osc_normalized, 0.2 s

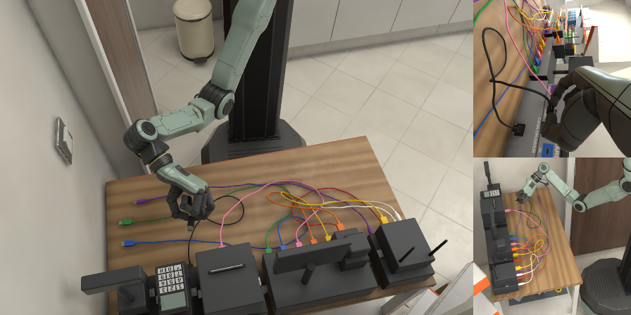R 710 -272 141, 74 -7 -67, 20 97 12, 3, tips 23 40 128, 28 70 131, 8 54 76, -13 51 68. Base. Camera 1149 -177 1108, -55 4 -84, 9 100 -2

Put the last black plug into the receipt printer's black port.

[0.083, 0.076, -0.042, 0.010, -0.006, 0.205, 1.00, 0.000, 0.000, 0.000, 0.000, 0.000, 0.000, 0.000, 0.000, 0.000, 0.000, 0.000, 0.000, 0.000, 0.000, 0.000]
